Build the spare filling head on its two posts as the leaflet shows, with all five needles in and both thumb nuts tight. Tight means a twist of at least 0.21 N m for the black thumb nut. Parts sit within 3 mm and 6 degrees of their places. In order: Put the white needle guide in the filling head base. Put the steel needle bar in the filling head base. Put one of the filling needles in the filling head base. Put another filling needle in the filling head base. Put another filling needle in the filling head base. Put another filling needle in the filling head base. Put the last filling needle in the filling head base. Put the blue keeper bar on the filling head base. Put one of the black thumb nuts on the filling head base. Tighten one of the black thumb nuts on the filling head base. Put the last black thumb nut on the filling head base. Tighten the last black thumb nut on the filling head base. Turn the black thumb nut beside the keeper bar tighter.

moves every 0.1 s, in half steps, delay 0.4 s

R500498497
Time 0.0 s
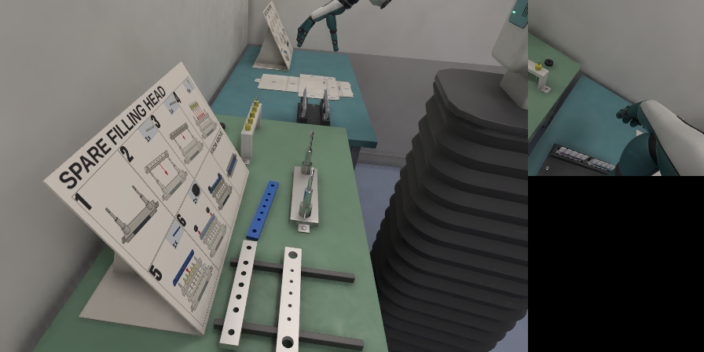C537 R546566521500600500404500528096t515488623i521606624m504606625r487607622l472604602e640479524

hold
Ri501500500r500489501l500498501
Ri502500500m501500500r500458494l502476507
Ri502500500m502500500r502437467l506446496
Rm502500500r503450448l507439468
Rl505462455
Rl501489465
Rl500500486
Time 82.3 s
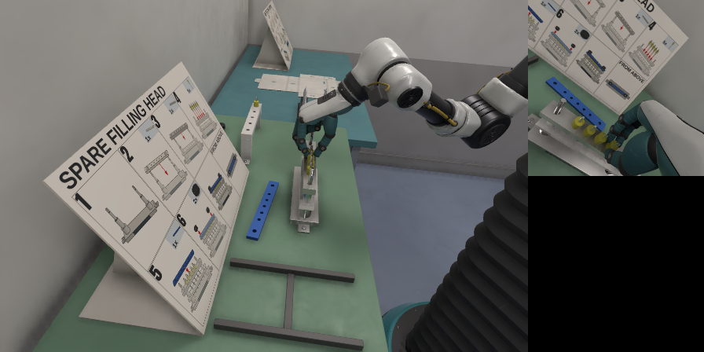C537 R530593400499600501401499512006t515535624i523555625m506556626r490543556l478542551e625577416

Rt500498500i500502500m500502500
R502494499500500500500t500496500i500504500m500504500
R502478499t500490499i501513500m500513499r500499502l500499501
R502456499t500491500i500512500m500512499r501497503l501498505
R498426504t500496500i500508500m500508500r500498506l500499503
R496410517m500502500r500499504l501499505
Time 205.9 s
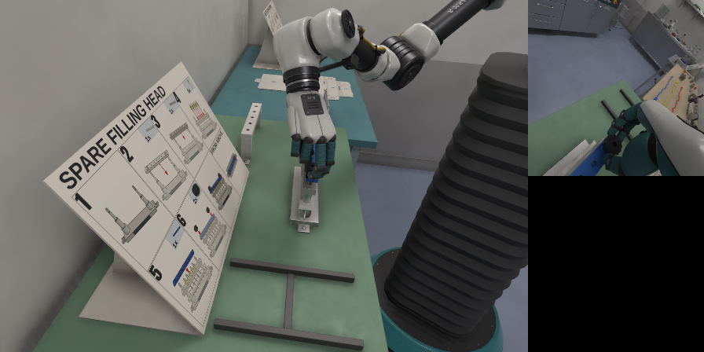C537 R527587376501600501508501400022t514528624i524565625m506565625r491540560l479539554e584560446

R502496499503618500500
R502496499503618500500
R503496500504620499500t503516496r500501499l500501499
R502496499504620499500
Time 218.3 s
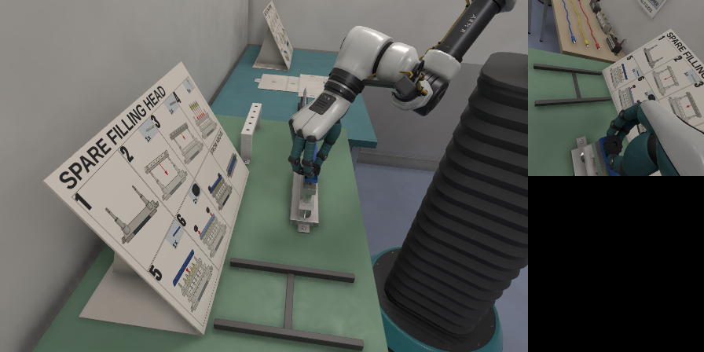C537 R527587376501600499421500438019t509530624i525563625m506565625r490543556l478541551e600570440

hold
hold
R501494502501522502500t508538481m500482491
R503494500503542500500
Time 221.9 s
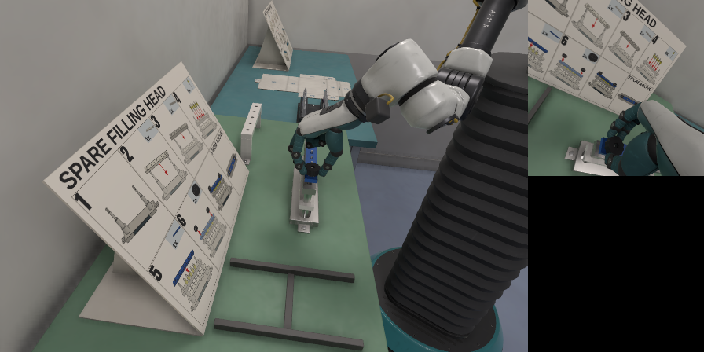C537 R526587374501600499408501540009t527539622i523560624m505566625r490543556l478541551e606562417

Rt492505498i499488495m500490495r500500501l500500501
R513500494502498499500t489489505i500497499m501500499r500500503
R513500494500496497500t487471509i501509500m501511501r500498507l501498505
Rt487467509i501513501m501514502r500497508l501498507
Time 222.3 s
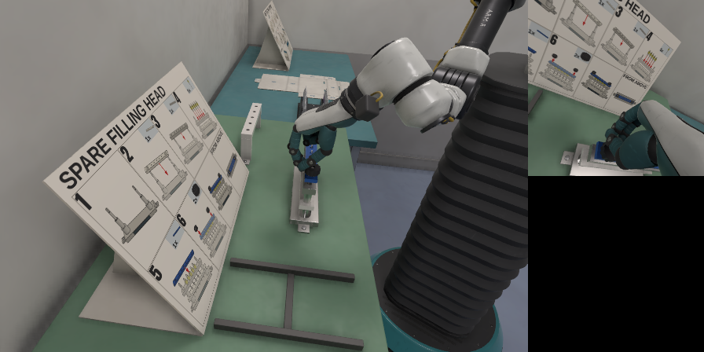C537 R526586376500600499410501543000t530557614i522558624m505557623r490543556l478541551e606562418

R513504497500496497500t487463510i501511501m500513502r500498506
R511512501500494497500t487464506m500506501r500499503l500500504
R507516502502492496500t488467504r500500502l500500502
R507518502502490496500t489470502m500499500
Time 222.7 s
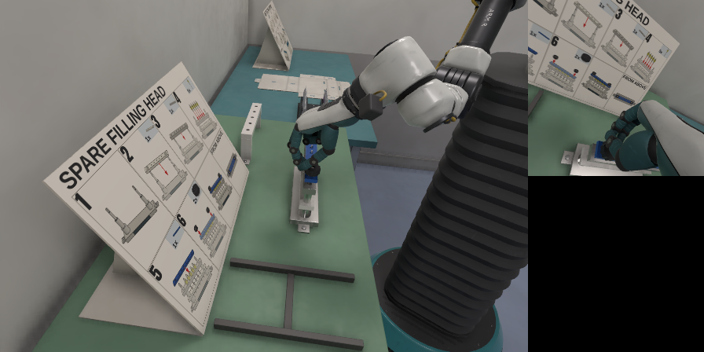C537 R526585375500600499409500542005t523546618i523566625m506566624r490541562l479539556e605561417

R503502500500492500500t501501500
Rt505512500
R506496501500498500500t505514500
Rt503508500
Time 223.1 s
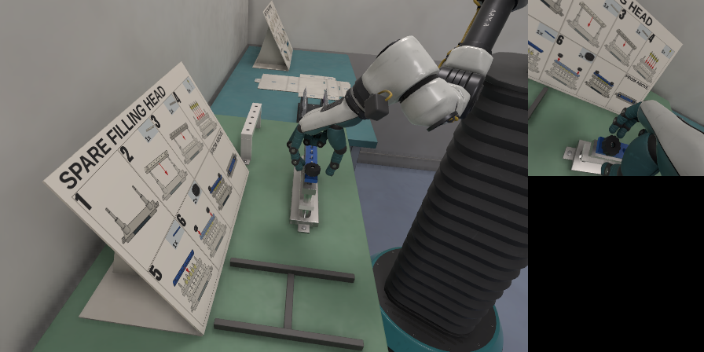C537 R527587375501600500407501538049t510508624i524572625m506572625r490540566l479539560e606562418

hold
hold
hold
hold
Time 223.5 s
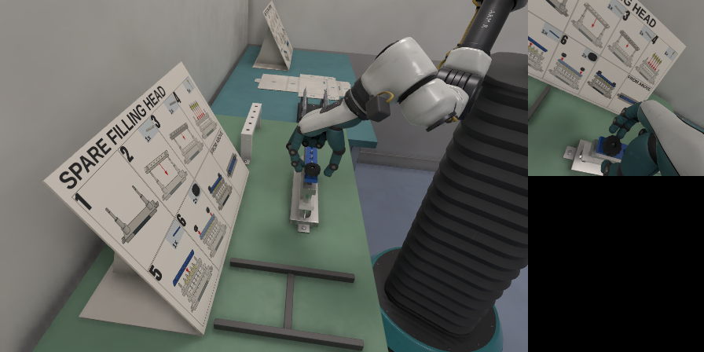C537 R527586375501600500407501536037t514520624i524572625m506572625r490540566l479539560e606563419

R501498502
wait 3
Ri500499500m500499500
R503496500500498500500t500505499i500497499m500497499r500500499l500500499
R503496500500496500500t500499500i500499500m500499500r499500500l501500500
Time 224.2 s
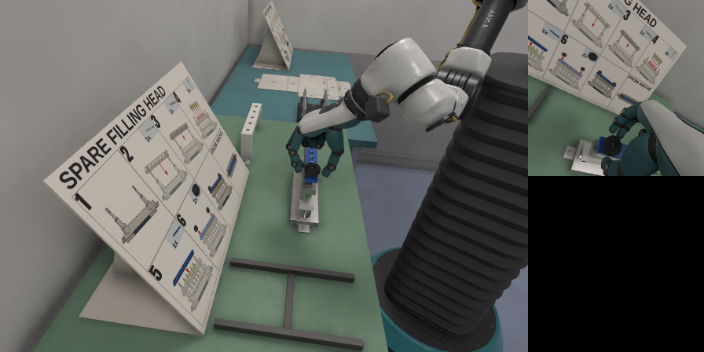C537 R527587376501600500407501536035t515522624i524572625m506572625r490540566l479539560e606563419

Rt500500501r499500500
R503496500500496500500t500499500r500500501
R503496500500492500500
R503496500500464500500
R503496500498434501500
R503496500498418501500
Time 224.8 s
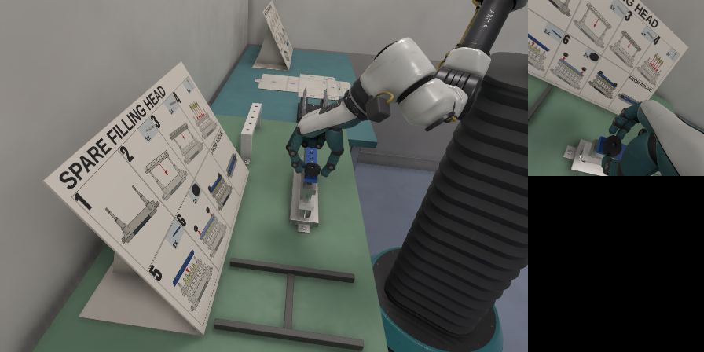C537 R527587375501600500406502534033t515522625i524571625m506570625r490540566l479539559e606563419

R504496502498414501500
R503496500498412501500
R503496500497416500500
R503496500497444500500
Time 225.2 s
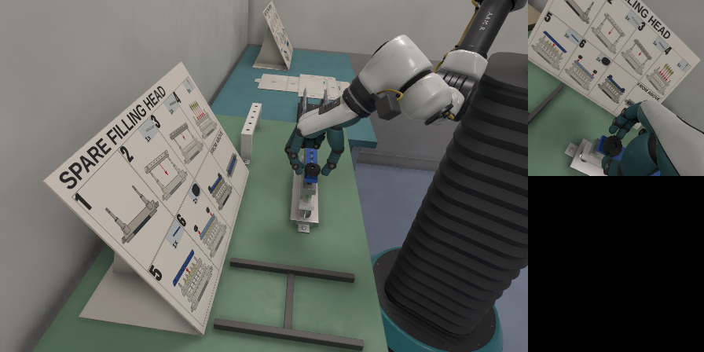C537 R527587375502600500400502505033t515523624i524571625m506570625r490540566l479539560e607568426

hold
hold
R504494499500500500500
hold
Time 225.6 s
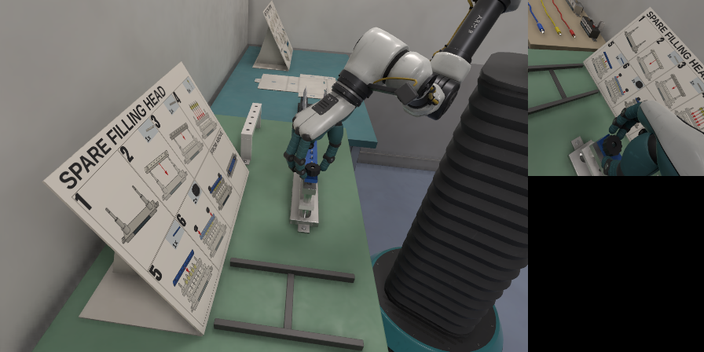C537 R527587376501600500414501450033t515523624i524571625m506570625r490540566l479539560e602570437

hold
R501496502500502500500t500511500i500488500m500488500
hold
R503496500500504500500t500511501i500491500m500492500
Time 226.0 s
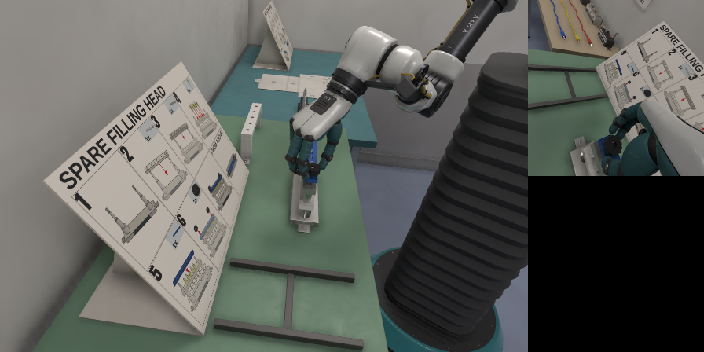C537 R527587375501600500416501446033t515523624i524571625m506570625r490540566l479539560e601570438

R504498499t500507498i499496498m500496497r500500499
R504498499500504500500t502523492i498490496m499490494r500500497l500500498
Rt504536484i497483493m499483491
R503496500500504500500t505538482i497481492m499481490r500500497l500500497
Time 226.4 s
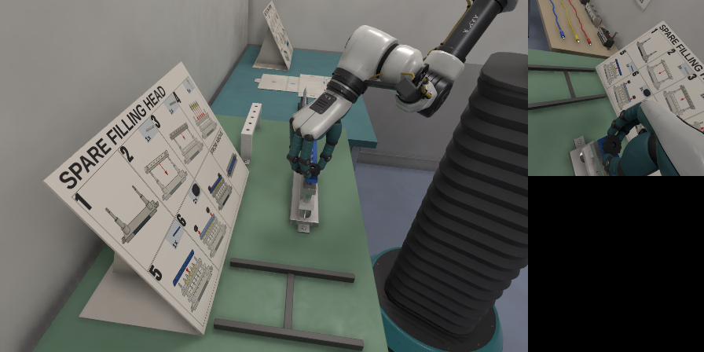C537 R527586375501600500416501446023t515526625i524564627m506564627r490540566l479539560e601570437

Rt505539482i497479492m500480491r500500497
Rt505538482i496479492r500500497l501500498
R502496499500506500500r500500497l501501498
R503496497500524500500r500500497l501501498
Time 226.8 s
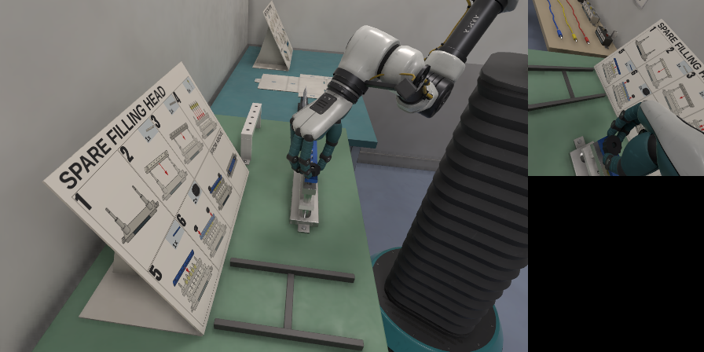C537 R527587375502600500414501449021t515528624i524564626m506564625r490540564l479539558e602570437

R503496497501542502500
R503496500501552502500m497479490r500501497l500500498
R503496500501552502500
R501496502501536502500t512539482i497481493l500500498
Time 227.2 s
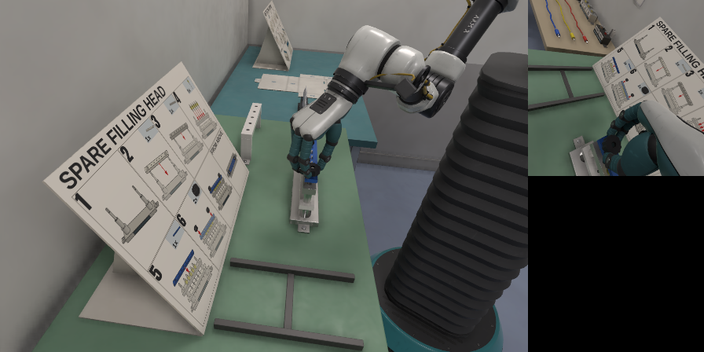C537 R527587376502600500412501452021t515528624i524564625m508564625r490540560l479540555e603570435

hold
Rt518539482i497484493m499478489r499501499l500501499
hold
hold
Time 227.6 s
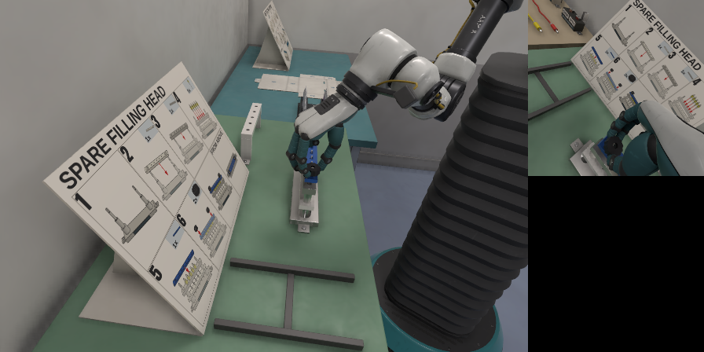C537 R527587375501600499401501483019t506529623i524561625m506565626r490541557l479540553e606569428

R501496504502502499500t510521494i498491498m500488496
Rt499500500i500499500m501500500l500499500
Rt500498500i500502500m500502500r501500500
R501494504t500496500i500504500m500504500
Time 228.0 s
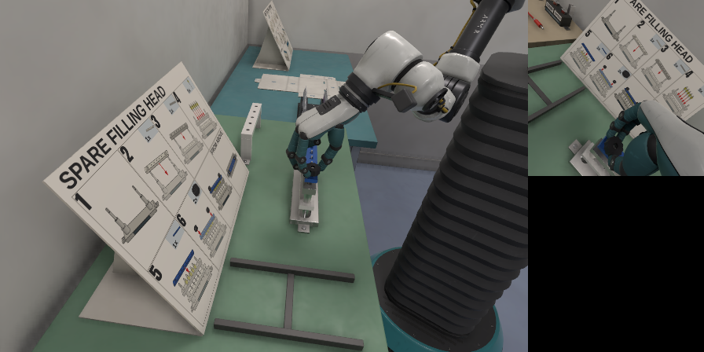C537 R527587375501600500401501486019t507529624i525561625m505565626r490542556l478541551e606569428

R503478503500500500500t503491500i500510500m500510500r500500502l501500502
R503460503500498500500t506491500i500511499m500508499r500497503
R505452506500488500500t506495500i498508499m500503499r500499506l501499505
R507460515500478500500t505500500i498503500r500499504l500499503
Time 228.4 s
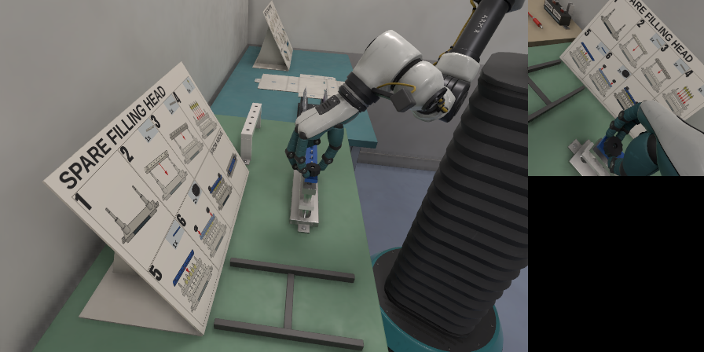C537 R527587375501600500401501487025t506526624i526564625m506567626r490542557l478540551e606568428

R506474523500468500500
R506488529500462500500r500500502l500500502
R506494529500458500500t501501500
R506494529498458501500r500500502
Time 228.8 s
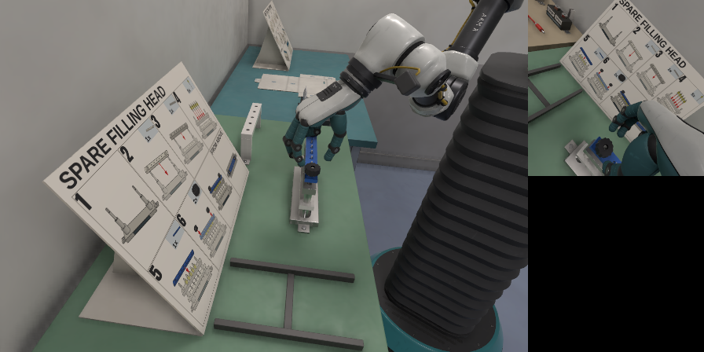C537 R527579377501600500402501480040t513519624i524574625m506574625r491540562l479539556e604567429

R506494529497460500500r500500502l500500502
R507494528499460498500
R507494528500460500500
R506494529500460500500r500500501
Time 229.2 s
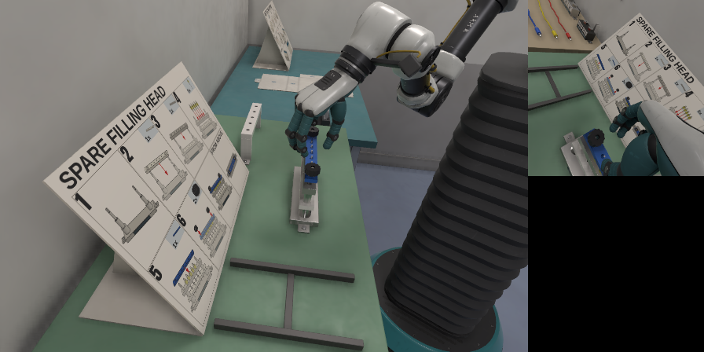C537 R528578382501600500411501454039t514520624i524574625m506573625r491540564l479539558e599570440

R507496530500460500500
R507496530499458498500
R506494529499458498500
R506494529497460500500
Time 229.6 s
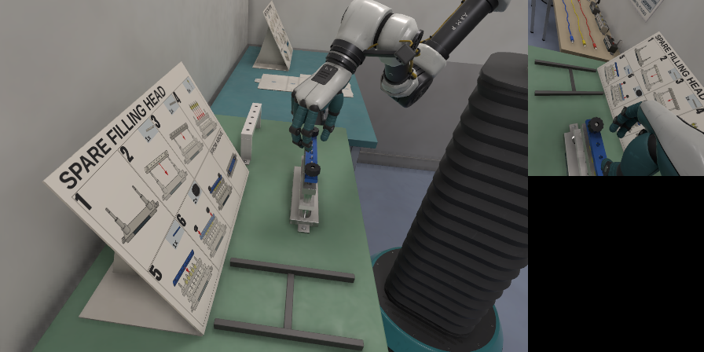C537 R528578388501600501427501431039t514520624i524574625m506573625r490540566l478539559e593569455

R507494528498460501500
R507494528500460500500
R505494527499460498500
R505496527499460498500
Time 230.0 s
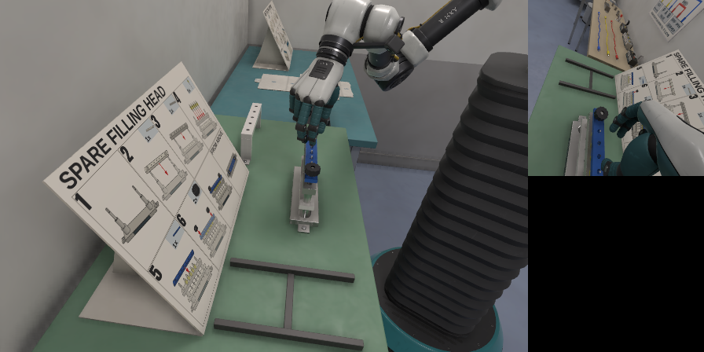C537 R529577394501600500450501414039t515520624i524574625m506573625r491540566l478539559e586563471

R506496529499460498500
R506496529500460500500
R505494527500460500500
R505494527500460500500
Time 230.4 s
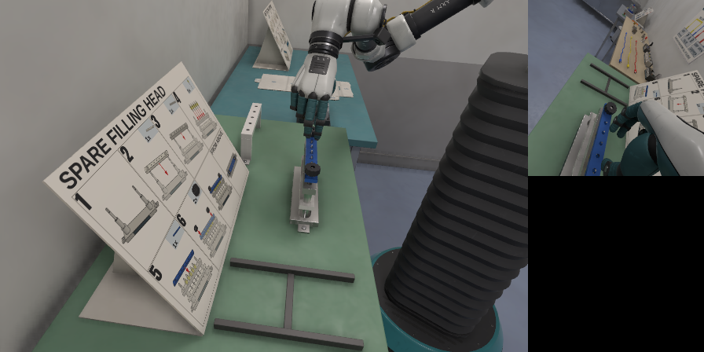C537 R530577400501600500476501403039t515520624i524574625m506573625r491540566l478539559e580554483

R506494529499458498500
R506496529499460498500
R506494526500460500500
R506494526500460500500
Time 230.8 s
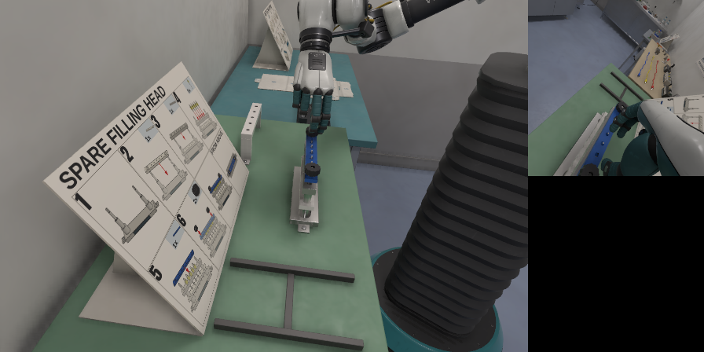C537 R531577405500600501504501400039t515520624i524574625m506573625r491540566l478539559e576545489

R506496526500460500500
R505500525500464500500
R504510517500476500500
R505522509500486500500
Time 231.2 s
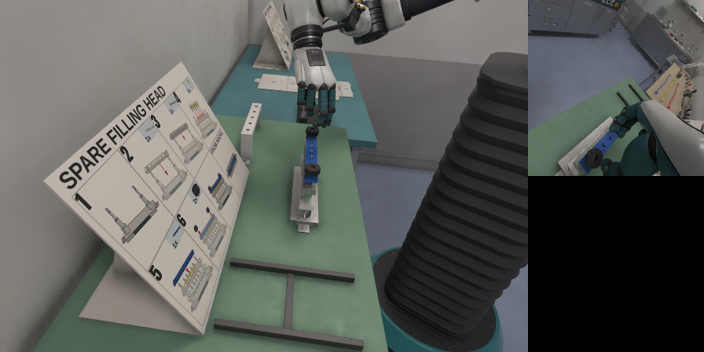C537 R531576411501600500532500405039t515520624i524574625m506573625r491540566l478539559e574541491

R504518505
hold
hold
hold
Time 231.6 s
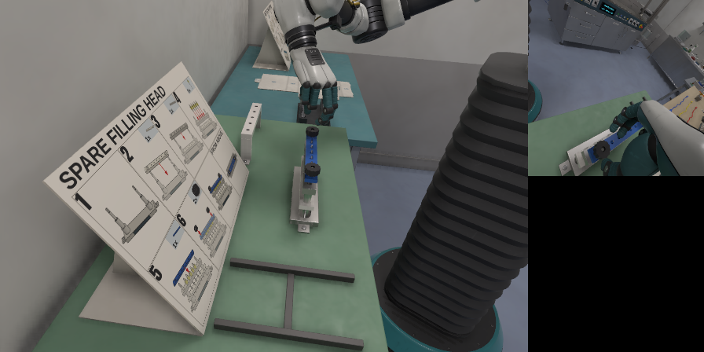C537 R532579415500600500548500413039t515520624i524574625m506573625r491540566l478539559e573541489

R501510494t501503500i500499500m500498500
R499524490t501513498i499494499m500494498r500501498l501500499
R501532492t501505500i500498500m500498500r500501500l501500500
R502528496t501514497i499492499m500493498r500501498l500500498
R502516499t500494501i500501501m500502501r500500501l500500501
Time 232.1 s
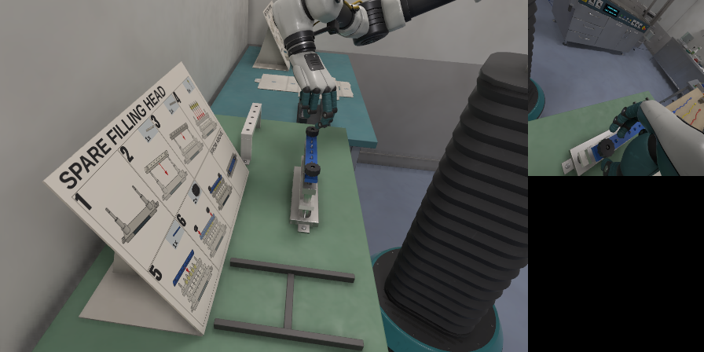C537 R532581415500600500549500413038t515521624i524574625m506573625r491540566l478539559e574543488

R504508499t499493502
Rt500492502i501504501
Rt500497501i501502500
hold
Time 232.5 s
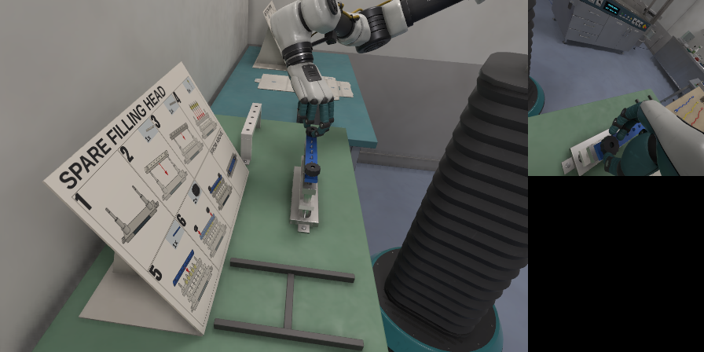C537 R531586414500600500549500413025t515528623i523568625m506567624r491541565l479539558e575546486

Rt500515499i500487499m500488500
R503498500501502502500t500515499i500487500
Rt500510500i499488500m500489500
R502498499500504500500t501511496i498498498m500499497r499500499l500500499
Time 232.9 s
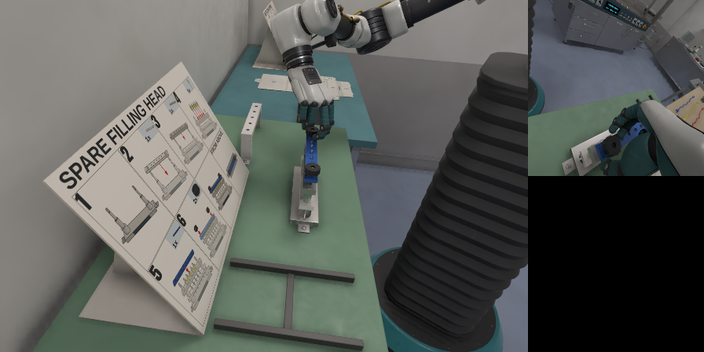C537 R532587414500600500549500413035t515521625i524572626m506571625r491540566l479539560e576547486

Rt503527489i497492495m500492494r499500497l500500497
R501498502500504500500t505540481i497485492m499486491
R503496497i498482494r500500497l501500497
R505496496498504501500i497480493m500482492r500500497l501501498
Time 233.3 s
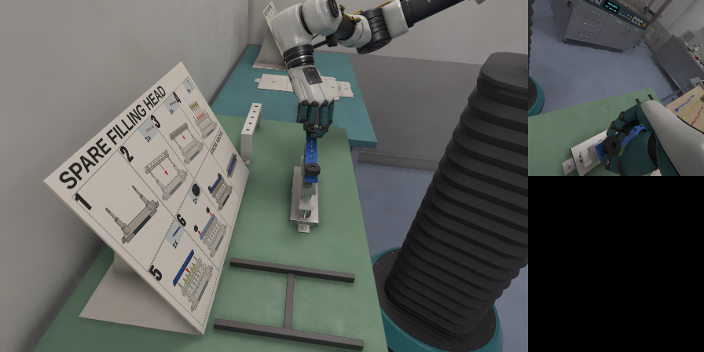C537 R532586414500600500548500412023t514526626i524564627m506564626r490540566l479539560e576547486

Rl501501498
R503494497500504500500r500500497l500500498
R503496497500514500500
R503496497500534500500t507537483r500501497l500500498
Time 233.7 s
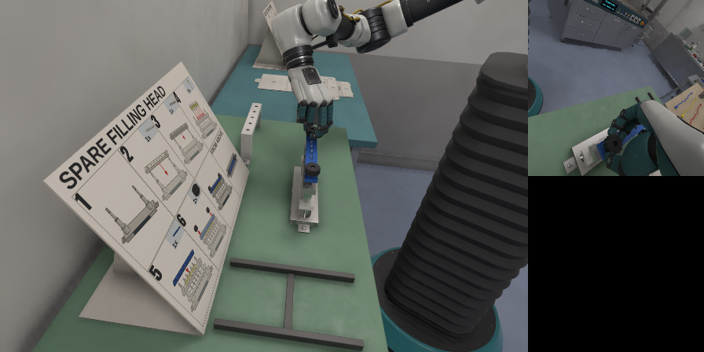C537 R531587414500600500546500411020t514530624i525565625m506565624r490540562l479540556e576546487

R503496497500550500500
R502496499500556500500
R502496499498544501500t511538483i497482494r500501498l500501498
R500496497500524503500
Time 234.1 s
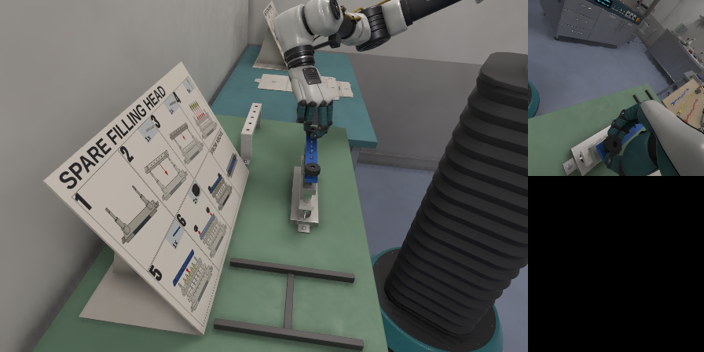C537 R532587414500600500536500407021t512529624i524565625m507565625r490540559l479540554e576544491

Rt516537483m497480491r500501499
Rt518537483r500502499l500501499
hold
R500496497500502500500t518538482i497483493m499482492
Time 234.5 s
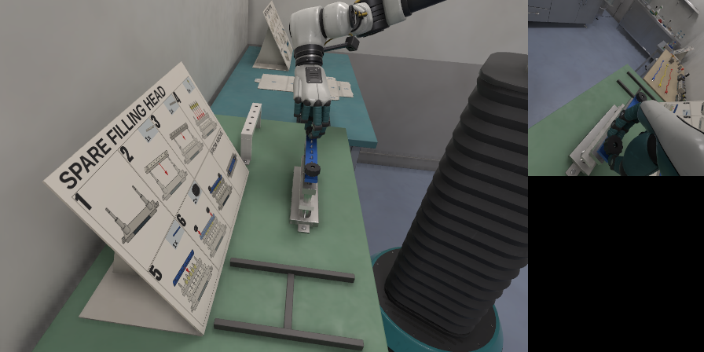C537 R532587414500600500508500400020t507530623i524563625m508566625r490542557l478541551e577538500

R502496499500514500500
R502496499500528500500
R503496497500536500500
R503496497500534500500t519538482i495482493m500484492
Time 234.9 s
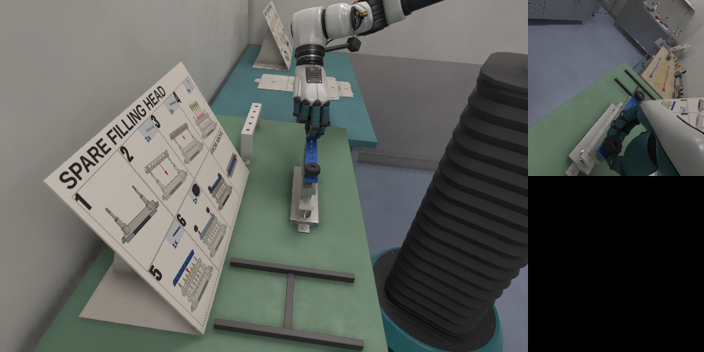C537 R532587414500600500508500400019t508530624i525563625m506564625r490543556l478542550e577538500

R503496497500524500500
hold
Rt520539481
hold
